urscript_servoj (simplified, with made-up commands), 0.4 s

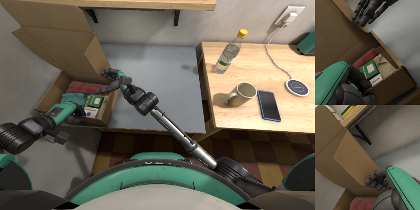R joints 13 2 -48 104 4 -28 82, 423 220 167, 6 96 -26, 100 -6 0, 70, tips 15 4 125, 21 89 126, 4 89 125, -12 90 122, -27 92 108. L joints 112 125 -145 140 25 -30 34, 315 321 68, 15 -2 -99, -98 16 -15, 0, tips 15 -37 124, 21 -49 124, 5 -50 124, -13 -50 122, -28 -51 109. Torso joints 234. Base. Head 0 55. Camera 126 0 545, 46 0 -89, 0 -100 0
right: servoj([0.2202, 0.0267, -0.8334, 1.8115, 0.0680, -0.4852, 1.4301])
right: rq_move(70)
right: set_thumb([0.015, 0.004, 0.125])
right: set_index([0.021, 0.089, 0.126])
right: set_middle([0.004, 0.089, 0.125])
right: set_ring([-0.012, 0.090, 0.122])
right: set_little([-0.027, 0.092, 0.108])
left: servoj([1.9592, 2.1868, -2.5296, 2.4464, 0.4315, -0.5149, 0.5905])
left: rq_move(255)
left: set_thumb([0.015, -0.037, 0.124])
left: set_index([0.021, -0.049, 0.124])
left: set_middle([0.005, -0.050, 0.124])
left: set_ring([-0.013, -0.050, 0.122])
left: set_little([-0.028, -0.051, 0.109])
set_torso([0.234])
set_base([0.000, 0.000, 0.0000])
set_head([0.0012, 0.9592])

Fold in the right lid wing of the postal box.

right: servoj([0.2224, 0.0612, -0.8281, 1.8358, 0.0967, -0.4878, 1.4283])
right: rq_move(69)
right: set_index([0.021, 0.090, 0.125])
left: servoj([1.9799, 2.1877, -2.5569, 2.4333, 0.4148, -0.5132, 0.6023])
left: set_thumb([0.020, -0.063, 0.113])
left: set_index([0.020, -0.037, 0.118])
left: set_middle([0.005, -0.048, 0.123])
left: set_ring([-0.012, -0.047, 0.120])
left: set_little([-0.026, -0.049, 0.108])
set_base([0.000, 0.000, -0.0001])
